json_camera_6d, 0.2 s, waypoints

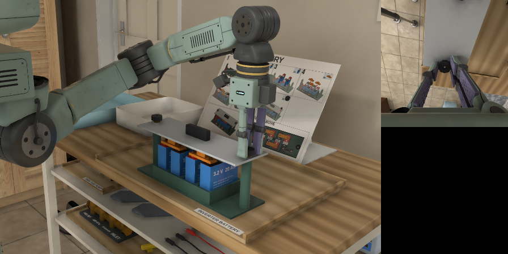R 117 40 905, -2 95 31, 61 -23 76, 26. Base. Camera 471, 2 -95 -31
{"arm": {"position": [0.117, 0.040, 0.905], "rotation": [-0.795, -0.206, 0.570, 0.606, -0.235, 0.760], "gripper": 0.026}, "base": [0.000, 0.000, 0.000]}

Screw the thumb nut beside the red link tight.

{"arm": {"position": [0.118, 0.040, 0.904], "rotation": [-0.794, -0.206, 0.572, 0.607, -0.235, 0.759], "gripper": 0.036}, "base": [0.000, 0.000, 0.000]}
